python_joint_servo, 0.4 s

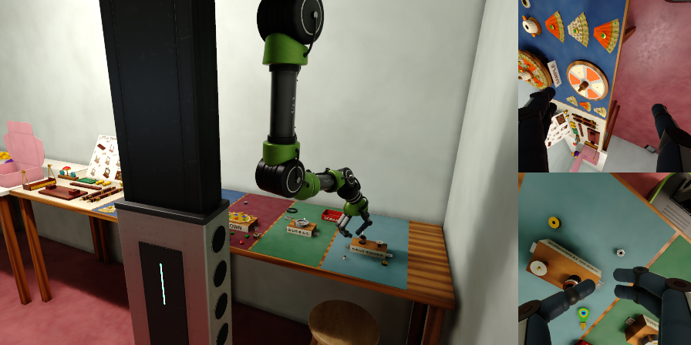R joints 21 -10 91 -27 -49 -135, 411 -384 887, 1 0 -100, -60 80 0, 21, tips 0 -20 129, 12 19 131, -12 19 130. L joints 33 -23 128 -28 -111 -35, 281 428 1048, 33 34 -88, -94 6 -33, 126, tips 0 75 145, 12 -74 147, -12 -74 147. Torso joints 834. Base. Camera -689 -454 1441, 89 36 -29, 38 -93 0
right.servo_j([0.359, -0.166, 1.582, -0.474, -0.857, -2.355])
right.gripper.move(0.021)
right.move_thumb(0.000, -0.020, 0.129)
right.move_index(0.012, 0.019, 0.131)
right.move_middle(-0.012, 0.019, 0.130)
left.servo_j([0.577, -0.398, 2.231, -0.495, -1.932, -0.608])
left.gripper.move(0.126)
left.move_thumb(0.000, 0.075, 0.145)
left.move_index(0.012, -0.074, 0.147)
left.move_middle(-0.012, -0.074, 0.147)
torso.move(0.834)
base.move(0.000, 0.000, 0.000)

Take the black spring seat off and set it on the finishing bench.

right.servo_j([0.385, 0.007, 1.420, -0.453, -0.856, -2.394])
right.gripper.move(0.022)
right.move_index(0.012, 0.019, 0.130)
left.servo_j([0.579, -0.398, 2.232, -0.495, -1.931, -0.610])
